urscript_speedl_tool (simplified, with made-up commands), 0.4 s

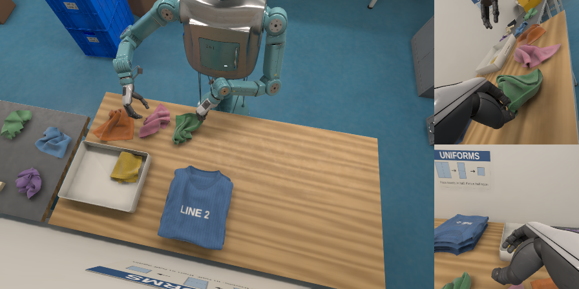R -365 980 559, 54 77 -34, -44 -8 -89, 45, tips 15 17 124, 21 76 125, 4 76 125. L -85 1123 606, -4 100 -3, 78 5 62, 0, tips 15 -43 123, 22 -58 126, 5 -48 121. Base. Camera 1982, -1 93 37, 100 1 0

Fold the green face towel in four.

right: speedl(in_tool([0.003, -0.013, 0.006, -0.04, 0.15, 0.06]), a=5)
right: rq_move(137)
right: set_thumb([0.000, 0.000, 0.000])
right: set_index([0.000, 0.000, 0.000])
right: set_middle([0.000, 0.000, 0.000])
left: speedl(in_tool([-0.024, -0.029, -0.121, 0.14, -0.04, -0.23]), a=5)
left: rq_move(255)
left: set_thumb([0.000, 0.000, 0.000])
left: set_index([0.000, 0.000, 0.000])
left: set_middle([0.000, 0.000, 0.000])
set_base([0.000, 0.000, 0.000])
